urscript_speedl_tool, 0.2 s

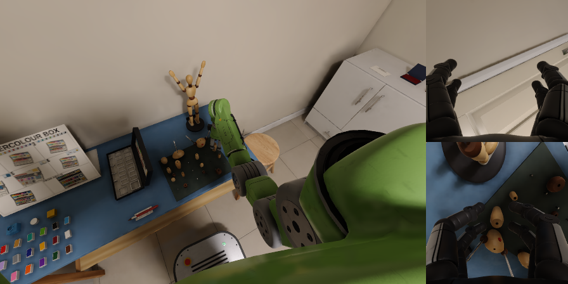R 27 758 503, 0 100 0, -28 0 -96, 36, tips 18 -26 147, 18 26 146, -18 26 146, -18 -26 146. L -600 -155 7, -89 45 -7, 46 86 -22, 125, tips 18 70 147, 18 -70 146, -18 -70 147, -18 70 147. Base. Head -23 56. Camera 1585, 0 83 56, 100 0 0

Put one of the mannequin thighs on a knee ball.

speedl(in_tool([0.000, 0.000, 0.000, 0.00, 0.00, 0.00]), a=5) # right
rq_move(182) # right
set_thumb([0.000, 0.000, 0.000]) # right
set_index([0.000, 0.000, 0.000]) # right
set_middle([0.000, 0.000, 0.000]) # right
set_ring([0.000, 0.000, 0.000]) # right
speedl(in_tool([-0.002, 0.000, 0.001, 0.00, 0.00, 0.00]), a=5) # left
rq_move(4) # left
set_thumb([0.000, 0.000, 0.000]) # left
set_index([0.000, 0.000, 0.000]) # left
set_middle([0.000, 0.000, 0.000]) # left
set_ring([0.000, 0.000, 0.000]) # left
set_base([0.000, 0.000, 0.00])
set_head([0.00, 0.00])
